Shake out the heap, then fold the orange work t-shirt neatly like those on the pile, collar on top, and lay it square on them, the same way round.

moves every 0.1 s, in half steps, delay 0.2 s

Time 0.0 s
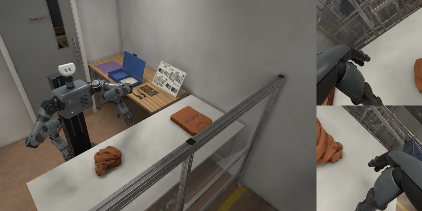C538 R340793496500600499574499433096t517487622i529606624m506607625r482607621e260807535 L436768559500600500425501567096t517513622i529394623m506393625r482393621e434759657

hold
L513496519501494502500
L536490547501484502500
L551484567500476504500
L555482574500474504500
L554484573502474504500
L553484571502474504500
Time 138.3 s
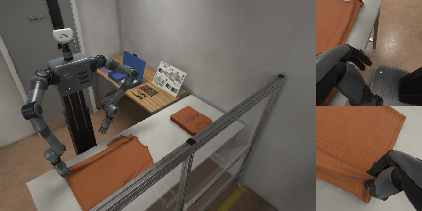C538 R335836487491593537561534429000t518547620i525558625m506555624r487551621e314697494 L383822592466585540519465592072t516497623i528409625m506409625r483409621e447719654

L533498470489468470500e471528534
L537494471485466472500e473524534
L538490472484466474500e472520532
L538486477485468476500e473518529
L538484481484470479500e476514526
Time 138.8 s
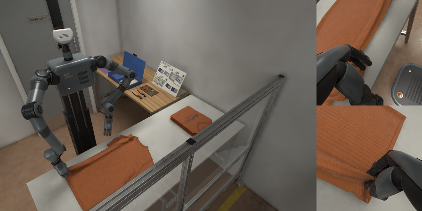C538 R335836487491593537561534429000t518547620i525558625m506555624r487551621e314697494 L393822583481595524481473594072t516497623i528409625m506409625r483409621e439726662

L534482483483472481500
L529482487484476483500
L526482491487480486500
L521484493488482488500
L515488494490486491500
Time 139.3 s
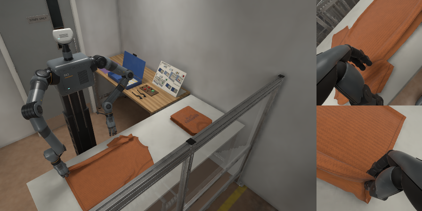C538 R335836487491593537561534429000t518547620i525558625m506555624r487551621e314697494 L402817578495600506454492588072t516497623i528409625m506409625r483409621e434729668

L510492498493492494500
L506496499
hold
hold
hold
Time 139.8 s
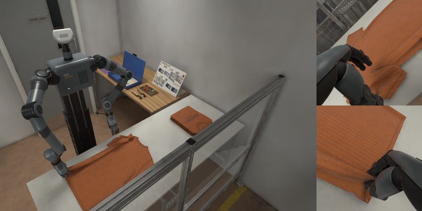C538 R335836487491593537561534429000t518547620i525558625m506555624r487551621e314697494 L406815577500600500446500584072t516497623i528409625m506409625r483409621e432730670

L497518499t500494500i500505500m500504500r500505500
L497536497m500510500r501506500
L497544497500498500500t500494500i499505500m500505500
L497544497t500495500i499505500m500505500r500505500e489520485
L497544499t500499500i500501500m500501500r500505500
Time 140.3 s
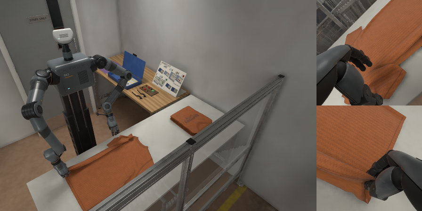C538 R335836487491593537561534429000t518547620i525558625m506555624r487551621e314697494 L406819577500600500446500584064t517493623i527413625m506413625r484413621e431732669

L497544499t501491500i500505500m500504500
L497544499t500498500i500502500m500502500
L497544497t500492500i500505500m500503500
L497544497t500502500i500501500m500501500
L497540497t500502500
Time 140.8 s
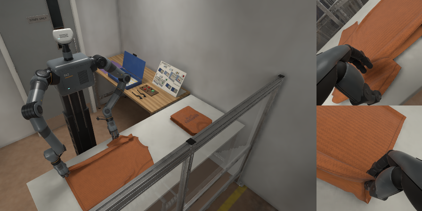C538 R335836487491593537561534429000t518547620i525558625m506555624r487551621e314697494 L405832576500600500446500584051t517486623i527419625m506419625r484419621e426739665

L497524499i500499500m500499500
L500508500
hold
L501500502
hold
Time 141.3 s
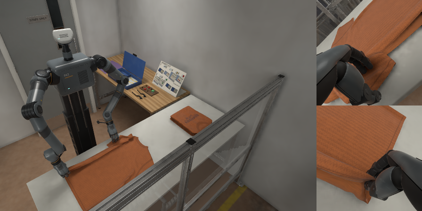C538 R335836487491593537561534429000t518547620i525558625m506555624r487551621e314697494 L404839575500600500446500584052t517487623i527419625m506419625r484419621e423741664

hold
L500502500
L500506500
L500508500e501502493
L500510500e501502493
L500510500e499502494
L500510500
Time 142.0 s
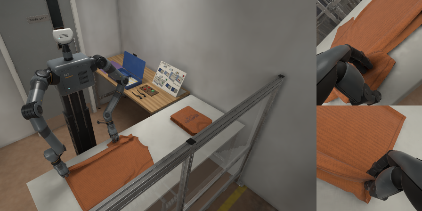C538 R335836487491593537561534429000t518547620i525558625m506555624r487551621e314697494 L404840576500600500446500584052t517487623i527419625m506419625r484419621e423741663

L500510500
L500510500
L500508500
L500508500
L500510500
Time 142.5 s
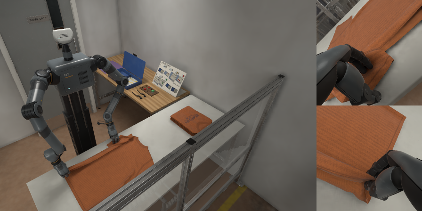C538 R335836487491593537561534429000t518547620i525558625m506555624r487551621e314697494 L404843576500600500446500584052t517487623i527419625m506419625r484419621e422743662

L500510500
L501498502
hold
hold
hold
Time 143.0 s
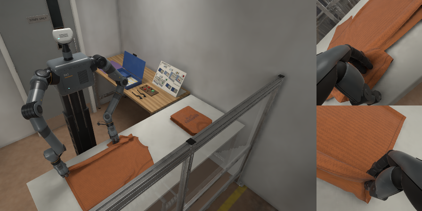C538 R335836487491593537561534429000t518547620i525558625m506555624r487551621e314697494 L404843576500600500446500584052t517487623i527419625m506419625r484419621e422743662

hold
hold
hold
L500502500
L500504500
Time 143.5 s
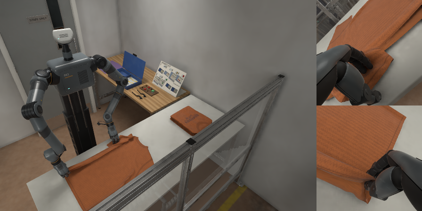C538 R335836487491593537561534429000t518547620i525558625m506555624r487551621e314697494 L404844576500600500446500584052t517487623i527419625m506419625r484419621e422743662

hold
hold
L500504500t500498500i500501500m500501500r500504500
Lt501490500i500505500m500503500r501506500
Lt500498500i500501500m500501500r500503500
Lt500489499i500506500m500503500r500504500
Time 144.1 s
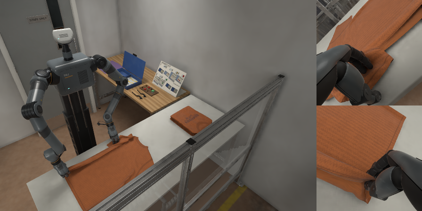C538 R335836487491593537561534429000t518547620i525558625m506555624r487551621e314697494 L405844575500600500446500584048t517485624i527421625m506420624r485422621e422743662

L499506503t499500500i500502500m500501500r500501500
Lt500497500i500502500r500503500
L499504503t501490498i499507499m500504500r500504500
Lt500500501i500504500r500502500
Lt500502500m500504500
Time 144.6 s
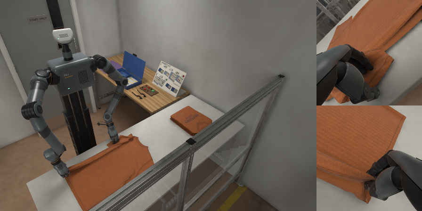C538 R335836487491593537561534429000t518547620i525558625m506555624r487551621e314697494 L405844575500600499446501584037t517477623i526424624m506423624r485426621e422743662

L499504503t500497500i500502500m500501500r500503500
Lt501485497i499507499m500503500
Lt502474493i499513497m500506499
Lt503471489i499517495m500509498r500503500
L499504503t502479491i499514496m500509498r500504500
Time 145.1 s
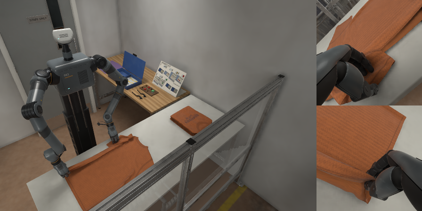C538 R335836487491593537561534429000t518547620i525558625m506555624r487551621e314697494 L405844575500600499446501584022t518468622i526431624m506427624r485430621e422743662

Lt501492497i499508498m500506499r500505500
L500504500t500499501i500504500m500501501r500504500
Lt500504502i500502500r500504500
Lt500506503i500501500r500503500
Lt500506503i500500501m500499501
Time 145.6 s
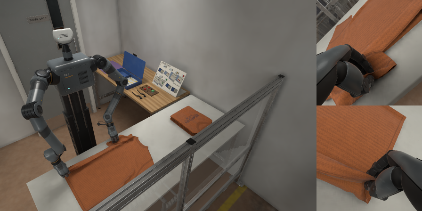C538 R335836487491593537561534429000t518547620i525558625m506555624r487551621e314697494 L404844575500600500446500584000t518454618i525439623m506436622r486436621e422743661

Lt500508503i500498502r500499500
Lt499510503m500501502
Lt500500501i500498501m500499501r500501500
L499504503t501490497i500501499m500501500r500503500
Li500502499
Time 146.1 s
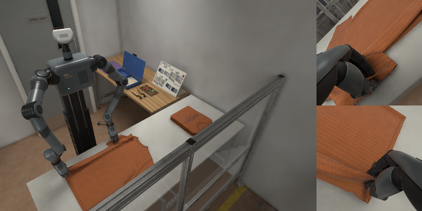C538 R335836487491593537561534429000t518547620i525558625m506555624r487551621e314697494 L404844575500600499446500584011t517466623i525440623m506437624r486437621e422743662

Lt501485494i500506498m500503499
Lt502481492i499510497m500506499
Lt503478489i499513495m500506498
Lt503477488i499514495m500506498r500501500
Li499515494r500502500
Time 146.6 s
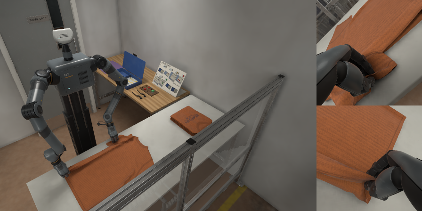C538 R335836487491593537561534429000t518547620i525558625m506555624r487551621e314697494 L404844575500600500446500584000t517455620i525440623m506440623r486440621e422743662

L500506500t504477488m500505498
Li499516494m500506498
L501504502
L501504502
Lt504477488r500501500
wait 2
Li499517494
hold
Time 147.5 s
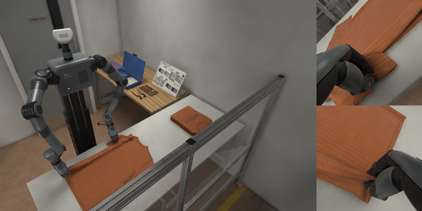C538 R335836487491593537561534429000t518547620i525558625m506555624r487551621e314697494 L404844575500600500446500584000t517455620i525440624m506440623r486443620e422743662

hold
L502494499m500507498
L502482499t504476487
L501474497i499518493
L501472497m500507497r500501500
L502472499502500499500
L502472499
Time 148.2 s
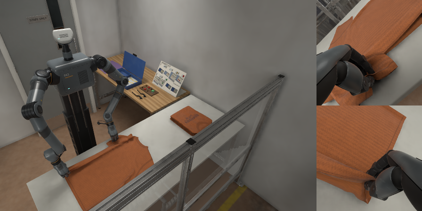C538 R335836487491593537561534429000t518547620i525558625m506555624r487551621e314697494 L405840575500600500446500584000t517454620i525440624m506441623r486443620e423741663

L501472497
L502472495
L507472490
L509470485500498500500e517490495
L512468482
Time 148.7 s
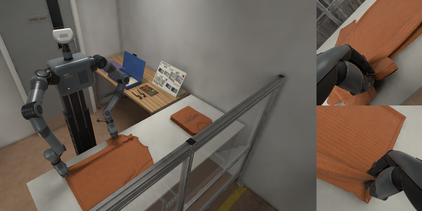C538 R335836487491593537561534429000t518547620i525558625m506555624r487551621e314697494 L405833574500600501446500584000t517455620i525440624m506441623r487443620e426739665

L512468484500498500500
L512468482500496500500
L512466482
L512466482500498500500
L512468484500498500500
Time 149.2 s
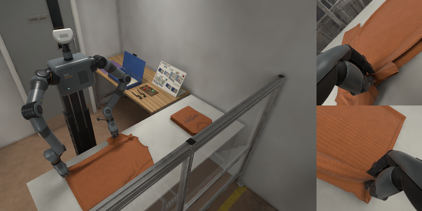C538 R335836487491593537561534429000t518547620i525558625m506555624r487551621e314697494 L408825570500600501444500583000t517455620i525440624m506441623r487444620e429737663

L512468482500498500500
L513470481500496500500
R502500499502500504500 L516480478503496501500e513494481
R501498497503498507500 L517492475503494503500
R502498495504496509500 L521496473504494505500
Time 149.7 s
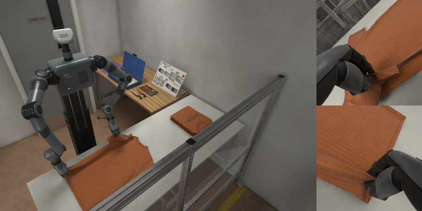C538 R335836487491592537561534429000t518547620i525558625m506555624r487551621e315697494 L412816565500600501441500581000t516455620i525440624m506441623r487444620e432735661

R504500494505496507500 L523498472506494504500t505476487
R500500496504498505500 L525496472505494502500
L519496474503494503500
L511498484
L505500496
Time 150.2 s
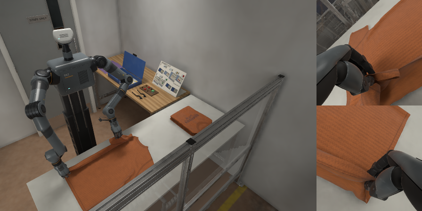C538 R335836486485590540561541432000t518547620i525558625m506555624r487551621e319696495 L418815557497600505437494577000t516455620i525440624m506441623r487444620e434736654

hold
hold
hold
hold
R500502500
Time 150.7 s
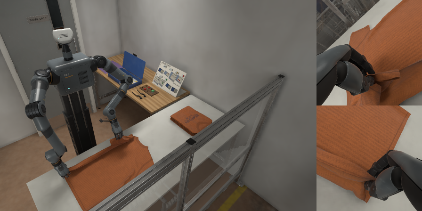C538 R335836486485590540561541432000t518547620i525558625m506555624r487551621e319696495 L419815556496600505436493577000t516455620i525440624m506441623r487444620e434736654

hold
hold
R500500500
hold
hold
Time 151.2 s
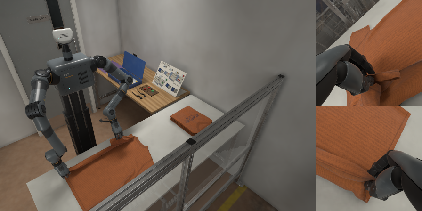C538 R335836486485590540561541432000t518547620i525558625m506555624r487551621e319696495 L419815556496600505436493577000t516455620i525440624m506441623r487444620e434736654

hold
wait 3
L510506487503500503500
L518514477506500504500
L522516471506500504500e509500466
L523516472507498506500
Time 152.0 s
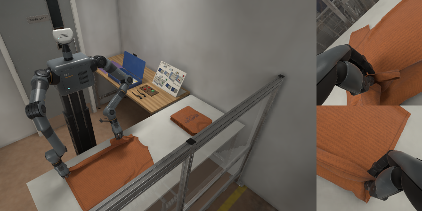C538 R335836486485590540561540432000t518547620i525558625m506555624r487551621e319697495 L420816555495600507436492577000t516455620i525440624m506441623r487444620e434736651

L523516472507498506500
L523516472504500505500
L523516472504500505500
L523516472506498504500
L523516472506498504500
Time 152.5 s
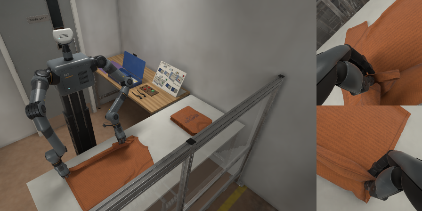C538 R335836486485590540561541432000t518547620i525558625m506555624r487551621e319696495 L426820547490599512436484576000t516455620i525440624m506441623r487444620e435737642

L521516473505500507500
L518518477505500507500
L516522482507500506500
L512524484507500506500
L513524485507500506500
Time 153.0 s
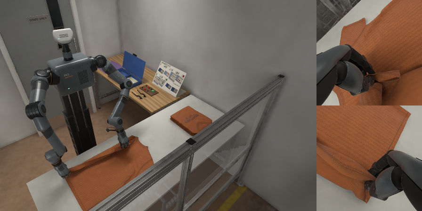C538 R335836486485590540561541432000t518547620i525558625m506555624r487551621e319697495 L431825541485597518437477574000t516455620i525440624m506441623r487444620e435737632

L514524483507500506500e495496463
L514526483507500506500e494496461
L514524483506500504500
L513522485506500504500
L507514490503500503500
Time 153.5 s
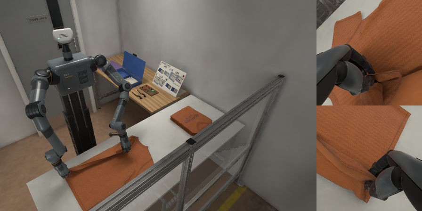C538 R335836486485590540561541432000t518547620i525558625m506555624r487551621e319697495 L435832536479595524438468572000t516455621i525440624m506441623r487444620e433737623

hold
L501500502
hold
hold
hold
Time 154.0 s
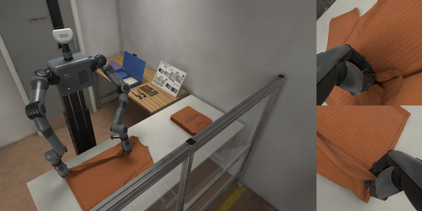C538 R335836486485590540561541432000t518547620i525558625m506555624r487551621e319697495 L436835535478594526439466571000t516455621i525440624m506441623r487444620e431737620

hold
hold
hold
Rt503522489i498479491 L494496507
Rt502511495i499487495m500497498r499506501 L490492513
Rt500488502i500504499m500510500r499514501 L489490516
